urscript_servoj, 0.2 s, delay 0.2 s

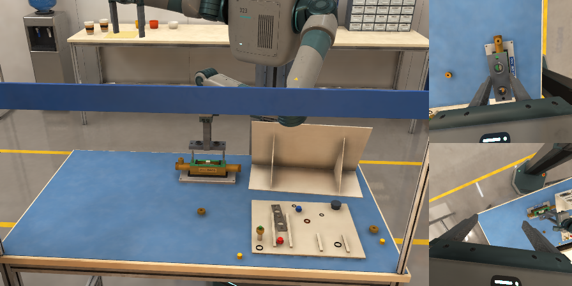R joints 112 80 -80 127 -67 112 -128, 384 -436 518, 0 0 -100, 0 100 0, 128. L joints 60 12 -88 114 -119 97 39, 418 -41 147, 0 0 -100, -87 -50 0, 50. Torso joints 929. Base. Camera 1619 788 889, -74 -49 -45, -55 83 0
servoj([1.9505, 1.3950, -1.3932, 2.2137, -1.1669, 1.9615, -2.2363]) # right
rq_move(0) # right
servoj([1.0462, 0.2149, -1.5414, 1.9828, -2.0800, 1.6867, 0.6761]) # left
rq_move(156) # left
set_torso([0.929])
set_base([0.000, 0.000, 0.0000])

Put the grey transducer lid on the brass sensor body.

servoj([1.0296, 0.2087, -1.5548, 1.9792, -2.0975, 1.6789, 0.6816]) # left
rq_move(172) # left
set_base([0.000, 0.000, -0.0005])
